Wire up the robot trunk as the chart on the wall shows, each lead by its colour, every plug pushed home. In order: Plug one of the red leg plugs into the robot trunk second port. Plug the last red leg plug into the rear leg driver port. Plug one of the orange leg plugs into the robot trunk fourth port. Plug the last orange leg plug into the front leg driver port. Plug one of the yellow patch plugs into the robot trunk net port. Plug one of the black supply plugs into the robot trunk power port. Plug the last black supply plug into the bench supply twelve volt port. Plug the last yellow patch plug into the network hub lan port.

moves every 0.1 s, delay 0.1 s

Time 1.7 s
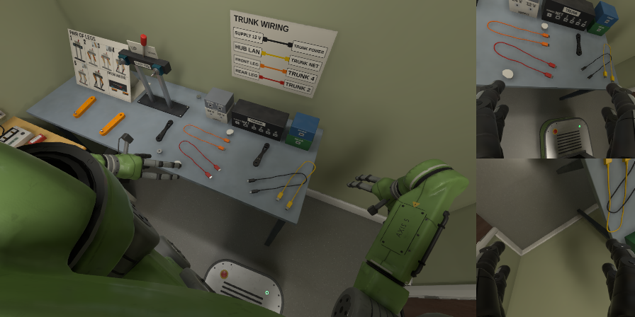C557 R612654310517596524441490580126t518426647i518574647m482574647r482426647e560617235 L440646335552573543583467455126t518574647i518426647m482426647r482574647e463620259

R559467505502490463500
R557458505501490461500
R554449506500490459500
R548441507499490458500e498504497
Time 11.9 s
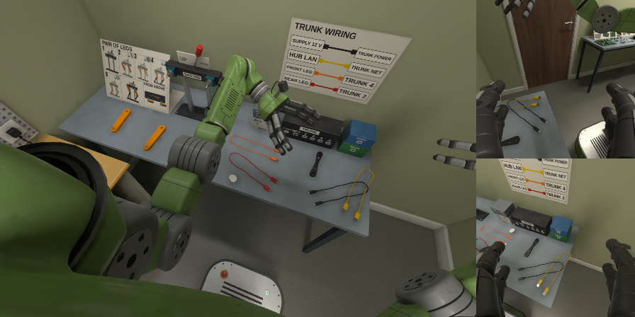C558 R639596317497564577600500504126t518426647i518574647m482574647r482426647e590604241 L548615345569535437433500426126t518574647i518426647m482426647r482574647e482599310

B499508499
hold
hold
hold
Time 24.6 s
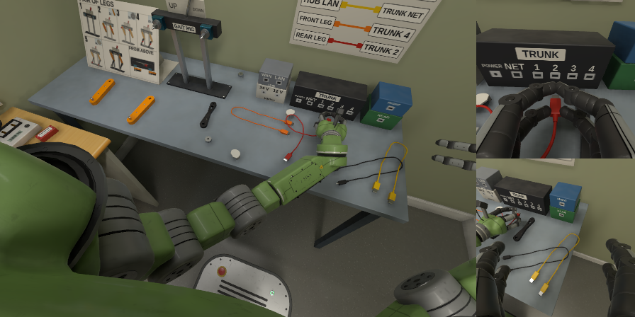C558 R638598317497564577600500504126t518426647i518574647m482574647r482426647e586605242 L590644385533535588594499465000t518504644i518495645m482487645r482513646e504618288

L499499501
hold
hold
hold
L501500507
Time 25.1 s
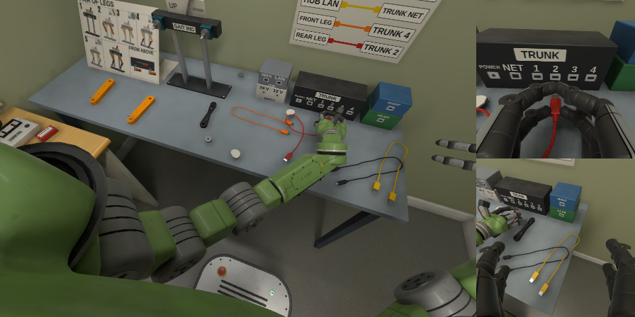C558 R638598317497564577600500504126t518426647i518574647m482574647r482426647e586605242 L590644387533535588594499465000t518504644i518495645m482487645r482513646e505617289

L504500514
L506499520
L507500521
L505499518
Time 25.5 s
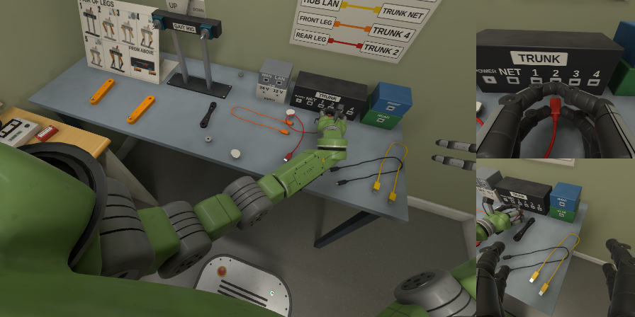C558 R638598317497564577600500504126t518426647i518574647m482574647r482426647e586605242 L592645392533535588594500465000t518504644i518495645m482487645r482513646e508615293

L503498512
L501498505
hold
L499499500500500501500
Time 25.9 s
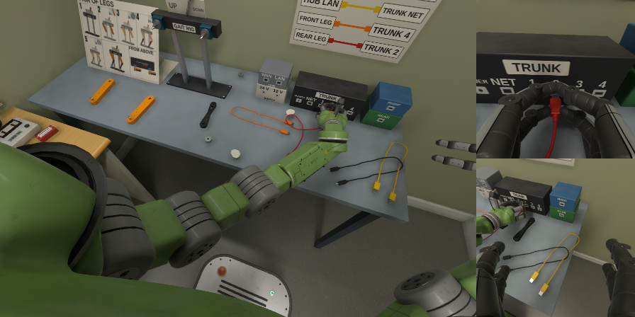C558 R638598317497564577600500504126t518426647i518574647m482574647r482426647e586605242 L594645397533535588594499465000t518504644i518495645m482487645r482513646e511611297

hold
hold
L499500501499500499500
L500499503
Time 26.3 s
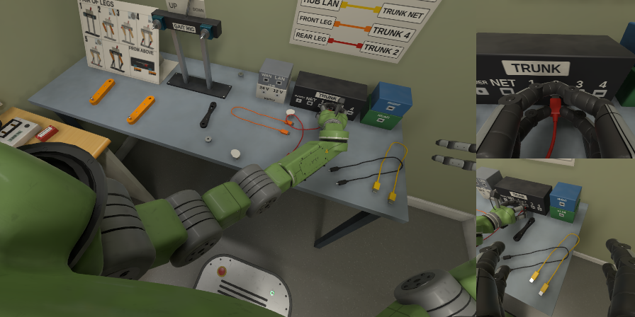C558 R638598317497564577600500504126t518426647i518574647m482574647r482426647e586605242 L594645398532536588594500465000t518504644i518495645m482487645r482513646e512611297

L501499505500501499500
L501498505
L500500505503500499500
L501499505505500498500
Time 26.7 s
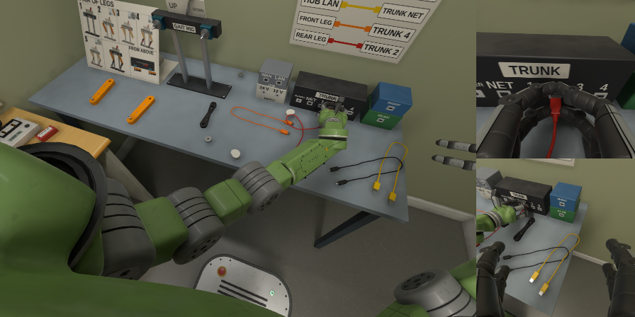C558 R638598317497564577600500504126t518426647i518574647m482574647r482426647e586605242 L595645399534536587593499464000t518504644i518495645m482487645r482513645e513609299

L501500506505500498500e503504503
L501499507504500498500
L501498508
L501497508502500499500
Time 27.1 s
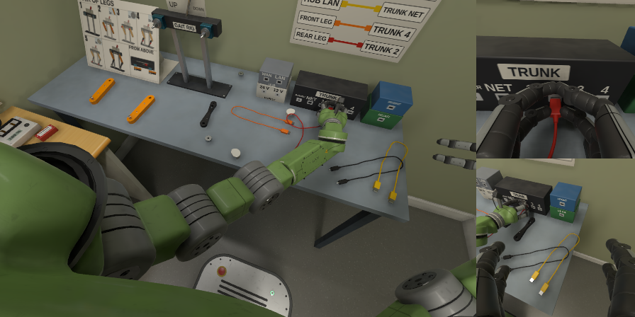C557 R638596318497564577600500504126t518426647i518574647m482574647r482426647e587604243 L596644401534530589593500464000t518504644i518495645m482488645r482513645e514610300

L501498507
Lm500539475
L500498504r500461475
Re500499500 L498499501e498507499
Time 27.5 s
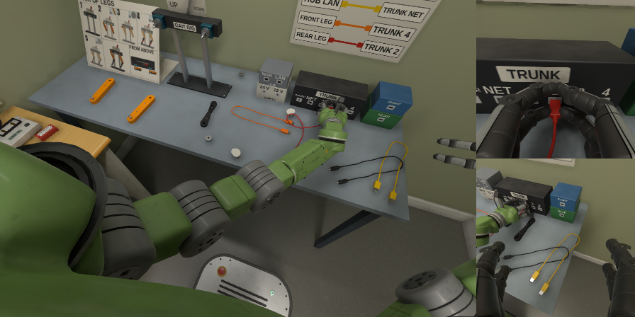C557 R639596318497564577600500504126t518426647i518574647m482574647r482426647e587604243 L596644402534530589593500464000t518504644i518495645m482487645r482513645e515611301

L498499499499500500500e497506498
L498499498497500500500e498503498
L498498498
L498499498500500500500
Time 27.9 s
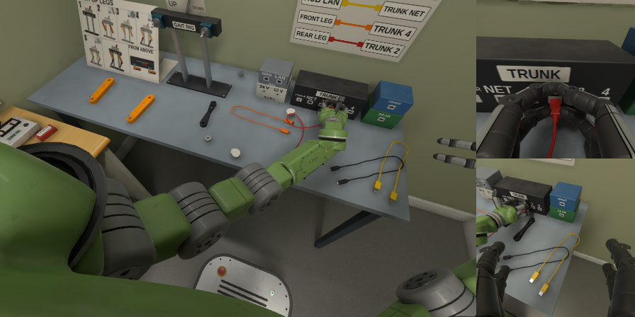C558 R638597318496564577600500504126t518426647i518574647m482574647r482426647e586604242 L595644401534532589593499464000t518504644i518495645m482487645r482513645e513612299

hold
L498499499500500500500
hold
hold
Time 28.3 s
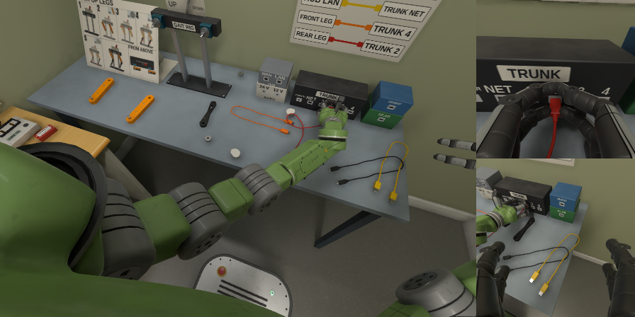C558 R638596317497564577600500504126t518426647i518574647m482574647r482426647e586604242 L595644401534532588593499464000t518504644i518495645m482487645r482513645e513613299

hold
hold
hold
hold
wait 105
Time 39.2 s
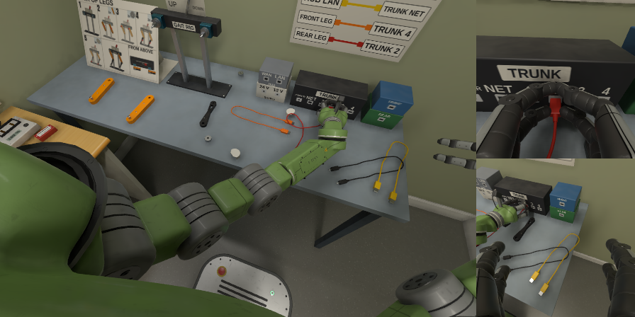C558 R638596317497564577600500504126t518426647i518574647m482574647r482426647e586604242 L595644401534532588593499464000t518504644i518495645m482487645r482513645e513613299

hold
hold
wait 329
R497500502500497497500t500505500i500495500m500495500r500505500 Lt500478485i500533476m500537477r500463477
R495501505499494495500t500511500i500490500m500490500r500510500 Lt500492494i500516489m500522489r500478489
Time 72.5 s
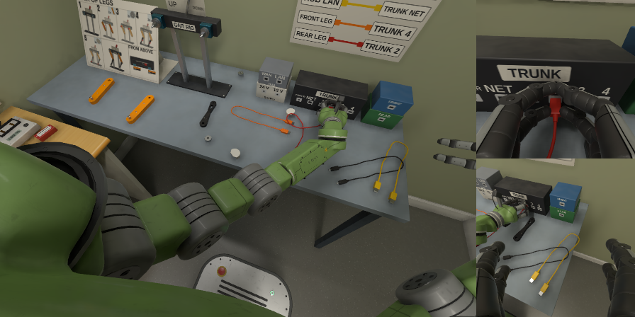C558 R638596317496564577600500505126t518426647i518574647m482574647r482426647e586604242 L595644401534532588593499464000t518504644i518495645m482487645r482513645e513613299

R493503508499491492500t500512500i500489500m500489500r500511500 Lt500511501i500492500m500500499r500500499
R492504510498489490500t500510500i500489500m500489500r500511500 L498497498t500518502i500481502m500490501r500510501
R490505512498487489500t500506500i500489500m500489500r500511500 L497490494m500489501r500511501
R489505512498486488500t500505500i500489500m500489500r500511500 L495482489m500489501r500511501
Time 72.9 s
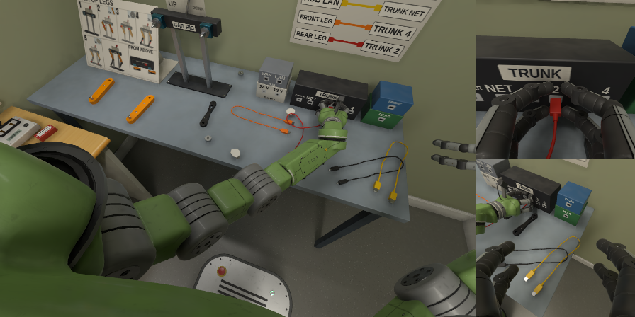C558 R636598321494566574598488518104t518440647i518560647m482560647r482440647e587604244 L595643400534532588593499464016t518517646i518485645m482482646r482518646e512613299

R488506512499485487500t500505500i500489500m500489500r500511500 L489474484m500496501r500504501
R488506512499484487500t500506499i500489499m500489499r500511499 L482469482
R488505513499484488500t500507500i500489495m500489495r500511495 L470468484499501500500m500501500r500498500
R488505513499485488500t500508500i500488490m500488490r500512490 L460472488498502501500
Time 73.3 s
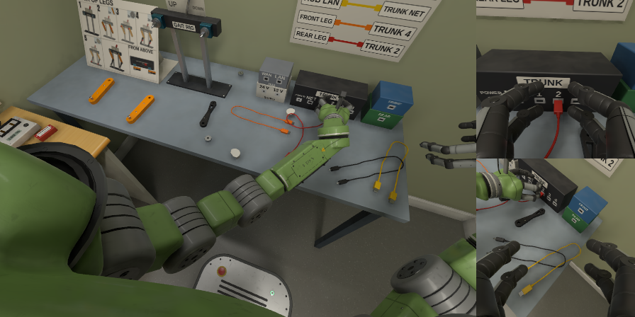C558 R631601326490569571588472539083t518447647i518546646m482546646r482454646e587605247 L590633394534532588593499464030t518523646i518477646m482476647r482525647e507617294

R487506513499485487500t500509499i500487485m500487485r500513485 L452478493497503501500
R486505512499484487500t500509495i500489488m500489488r500511488e499501506 L448483496497503502500e467515491
R487505511499484488500t500509491i500490493m500490493r500510493e501503511 L446485498497504502500e482508496
R487505511499484489500t500509488i500490498m500490498r500510498 L447486498496504502500
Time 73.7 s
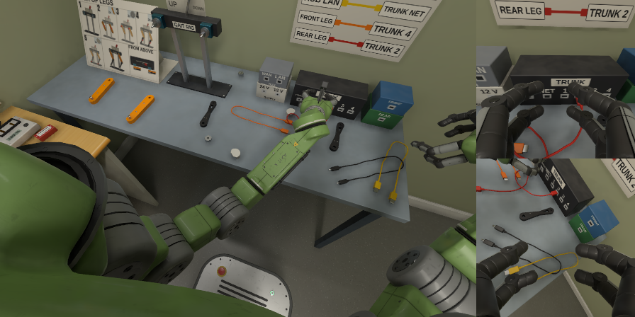C558 R627604332487573568570459558055t518459644i518530631m482530631r482470631e587605251 L571624391538537585592500460031t518523646i518477646m482476647r482524647e494623289

R487506511500484489500t500511489i500495500m500495500r500505500 L447486498496504502500
R486506511500483488500t500510493i500495500m500495500r500505500 L446486498496504502500
R485505511500483488500t500508496i500498500m500498500r500502500 L446486498497504502500
R485504511500484489500t500508499 L446487498496504502500
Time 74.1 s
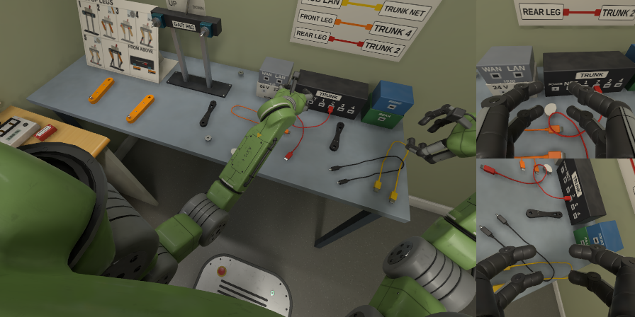C558 R621606337483575564547449572035t518472631i518523631m482523631r482477631e587606255 L550619390542542580589500454031t518523646i518477646m482476647r482524647e482626285

R485505510500484489500t500500499i500497499m500497499r500503499 L446487498496504502500
R486506509500484489500t500502498i500491496m500491496r500509496 L447486499496504502500
R486505510500483489500t500501500i500499500m500499500r500501500 L447487499496504502500
R485505510500483489500t500505499i500496499m500496499r500504499 L447486498496504503500
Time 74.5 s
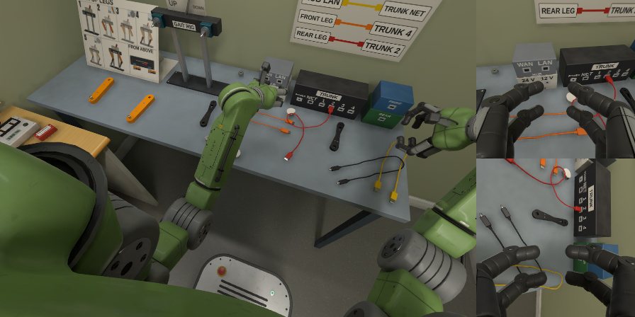C558 R615609342481579559517444581025t518476630i518517628m482517628r482483628e586607260 L526613389546548575585499448031t518523646i518477646m482476647r482523647e471625283

R485505509500483490500t500502501i500505502m500505502r500495502 L446487498496504503500
R485505508501483490500 L446486498496505503500
R485505508501483490500 L447487498496505502500
R484505508501483490500 L447487498496504502500
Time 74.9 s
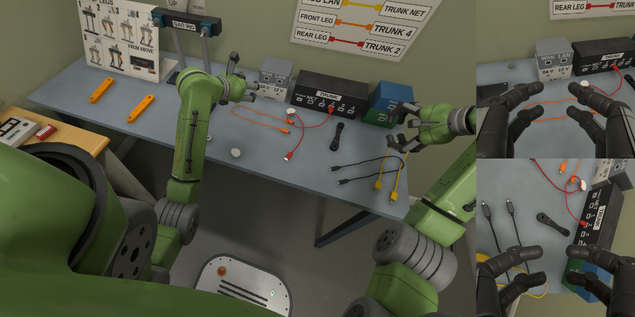C558 R610611345479581555492443581026t518478630i518520630m482520630r482480630e585607263 L508608388549553570582500443031t518523646i518477646m482476647r482523647e466622283

R484505508500482490500 L446487498496504503500
R484505507500482490500 L446487498496504503500
R484505507501483491500 L447487498496504503500
R485505507501483491500 L447487497496504503500
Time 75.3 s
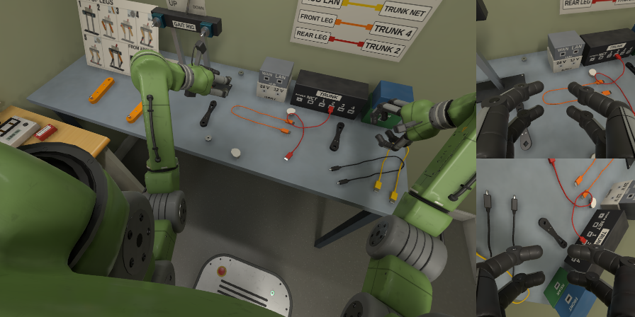C558 R604614348477584550464446576027t518478630i518521630m482521630r482479630e583607266 L487603387551558564578500438031t518523646i518477646m482476647r482523647e460617287

R484505507501482491500 L449487497496504503500
R484505506501482491500 L452488497497504503500
R484505505501482491500 L459489498497503503500
R484505505501482491500 L466491498498503503500
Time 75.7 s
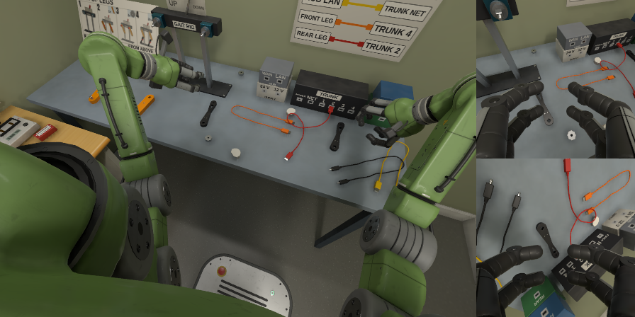C558 R597617351476586545439451562027t518478630i518521630m482521630r482479630e581608269 L467598385553562558574500433031t518523646i518477646m482476647r482523647e452609292

R484505505502482492500 L475493498
R484505505502482492500 L483495498
R485504505501482492500e493496505 L491497498
R484504504501482492500e492492503 Le496505506
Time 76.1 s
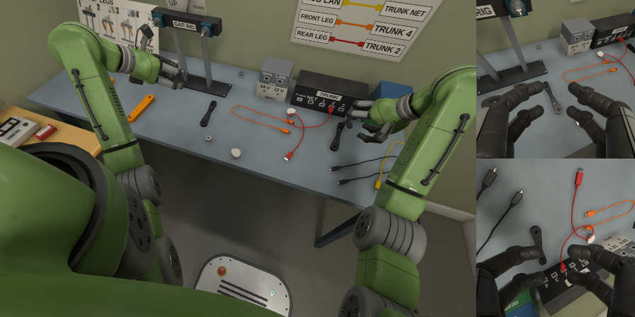C558 R591619353476588541420459543027t518478630i518521630m482521630r482479630e578609272 L457596385553564556573500431031t518523646i518477646m482476647r482523647e447604294

R484505503501482492500 L500499499
R484506503501482492500
R484503504502481493500e493498506
R484504503502481493500e492497505
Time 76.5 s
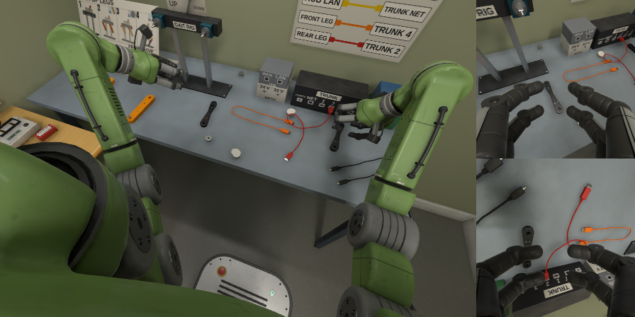C558 R584622355476591535407468520027t518478630i518521630m482521630r482479630e575607273 L457597385552564556573500431031t518523646i518477646m482476647r482523647e446606295

R483504502501481493500e491495503 Le501500500
R484505502501482493500e492496504 Le500502501
R483504502501482494500
R484505502501482494500
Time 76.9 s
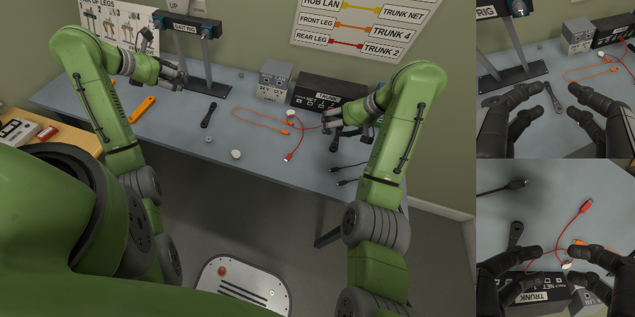C558 R577625357477592530403477493027t518478630i518521630m482521630r482479630e571607275 L457598385552564556573500431031t518523646i518477646m482476647r482523647e446607295

R484504502502481494500
R484504501502481493500
R484503500501481493500
R484504500501481494500
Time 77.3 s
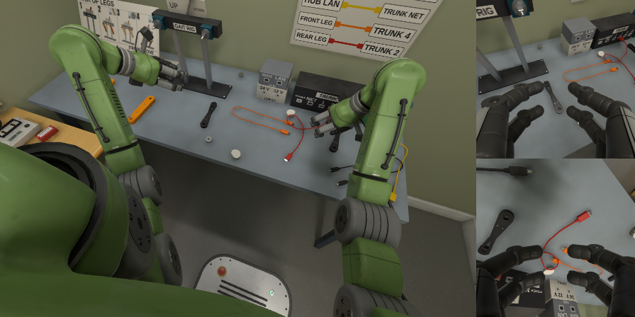C558 R570627358478594526407487467027t518478630i518521630m482521630r482479630e568608277 L457598385552564556573500431031t518523646i518477646m482476647r482523647e446607295

R484504500501481495500
R483504500501481495500
R484503500501481494500
R484503500502481494500
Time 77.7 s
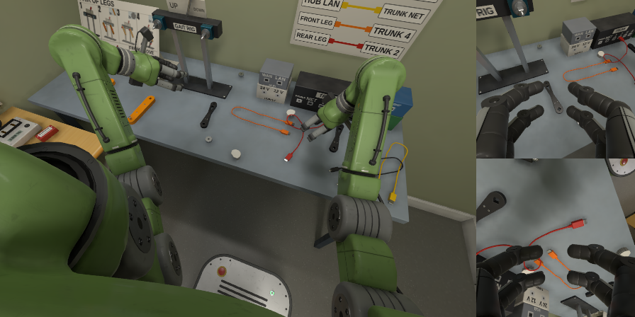C558 R564629358479595521418494442027t518478630i518521630m482521630r482479630e565608279 L457598385552564556573500431031t518523646i518477646m482476647r482523647e446607295

R484503499501481495500
R483504498501481495500
R484503498501481495500
R484503498501481495500
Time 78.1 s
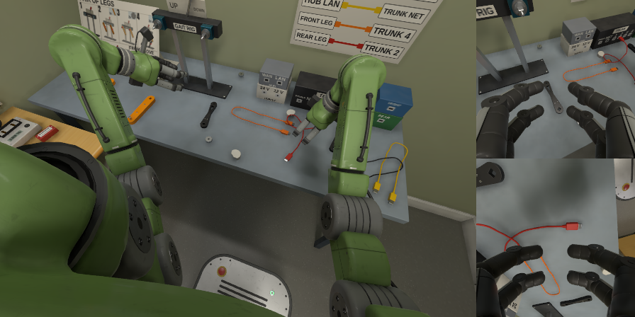C558 R557631358481597517437502422027t518478630i518521630m482521630r482479630e561608280 L457598385552564556573500431031t518523646i518477646m482476647r482523647e446607295

R485503498501481495500
R485503498501481496500
R484503498501480496500
R484503497500480496500
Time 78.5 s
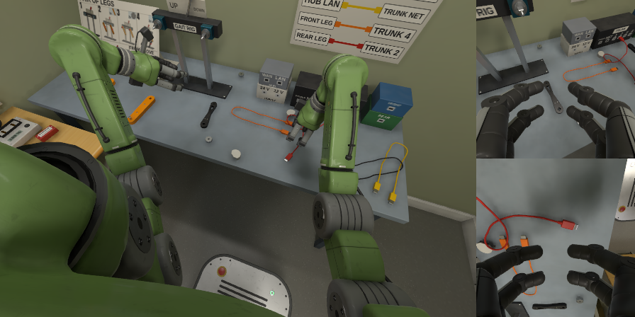C558 R550632358484598513461506408027t518478630i518521630m482521630r482479630e558608282 L457598385552564556573500431031t518523646i518477646m482476647r482523647e447607295

R484503497500481495500
R485503496500481495500
R485503496501480496500
R485503496501480496500
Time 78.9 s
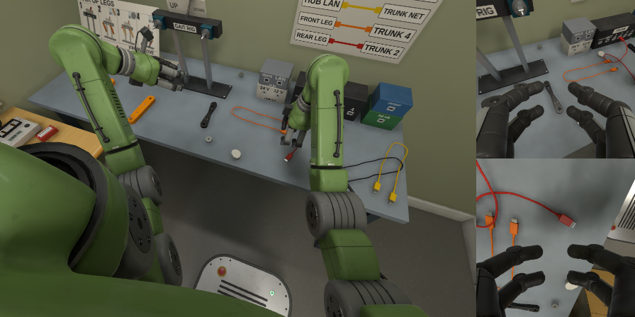C558 R544634357487599509489507401027t518478630i518521630m482521630r482479630e554607282 L457598385552564556573500431031t518523646i518477646m482476647r482523647e447607295

R485502496500481496500
R485502496500481497500
R485502495500481497500
R485503495500480496500
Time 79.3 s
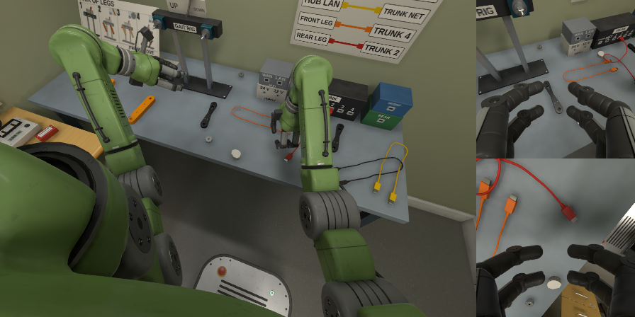C558 R538636355490599506517508402027t518478630i518521630m482521630r482479630e550606282 L457598385552564556573500431031t518523646i518477646m482476647r482523647e447607295

R485502495500480496500
R486502495500482497500
R491501496500488498500
hold
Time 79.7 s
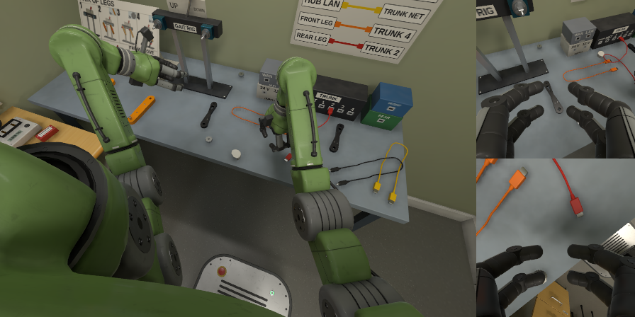C558 R532637354494600504543506410027t518478630i518521630m482521630r482479630e546606282 L457598385552564556573500431031t518523646i518477646m482476647r482523647e447607295

hold
hold
hold
hold
R502499499 L502499498
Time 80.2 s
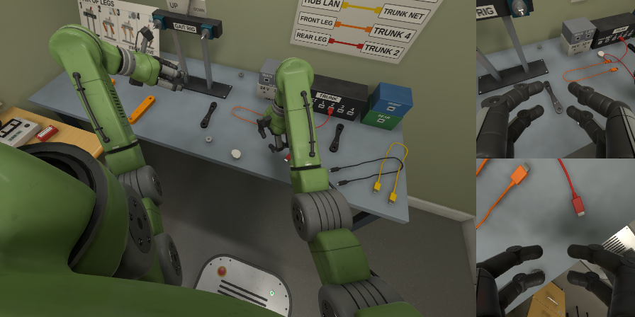C558 R531637354494600503545506411027t518478630i518521630m482521630r482479630e545606282 L457598385552564556573500431031t518523646i518477646m482476647r482523647e447607295

hold
R502499498
R501499498
hold
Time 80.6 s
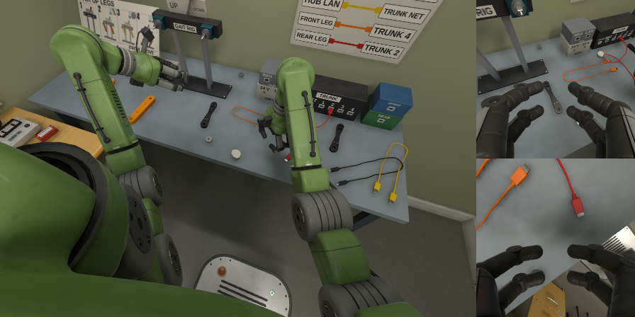C558 R532637354494600504545506411027t518478630i518521630m482521630r482479630e546605282 L458598385552564556573500431031t518523646i518477646m482476647r482523647e447607295

R500499499500499500500
R495500497499493499500
R489501495499486498500
R486502494499482497500
R487502495500482497500
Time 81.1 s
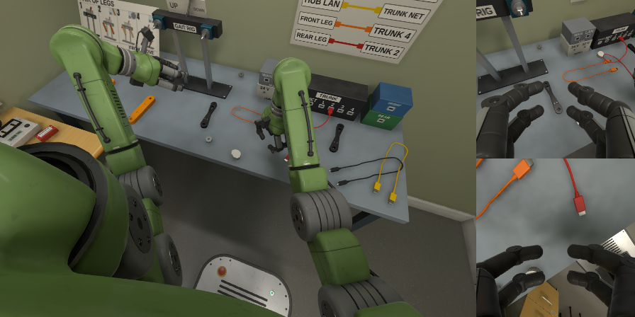C558 R529637353496600502553504415027t518478630i518521630m482521630r482479630e544605281 L458598385552564556573500431031t518523646i518477646m482476647r482523647e447607295

R489501495500484498500
R491501495499487498500
R493500496499490498500
R495500497500493499500
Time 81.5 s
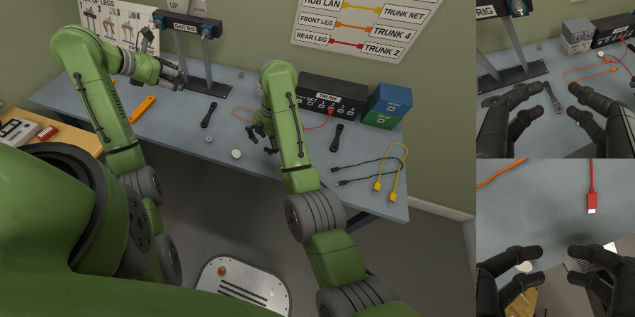C558 R525638351499600500571501430027t518478630i518521630m482521630r482479630e541604281 L458598385552564556573500431031t518523646i518477646m482476647r482523647e447607295

R497500498500496500500
hold
hold
hold
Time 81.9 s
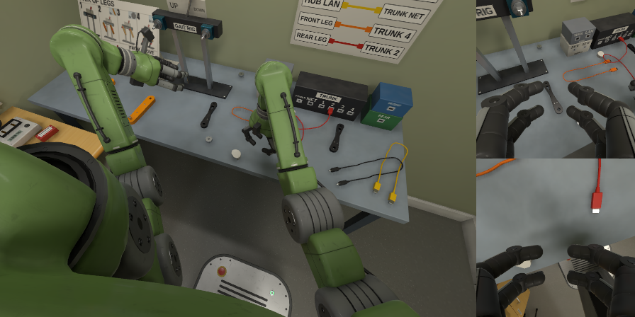C558 R523639351500600500576500435027t518478630i518521630m482521630r482479630e540604281 L458598385552564556573500431031t518523646i518477646m482476647r482523647e447607295

B502497500
B508488500
B516475500
B524462499
B529455499
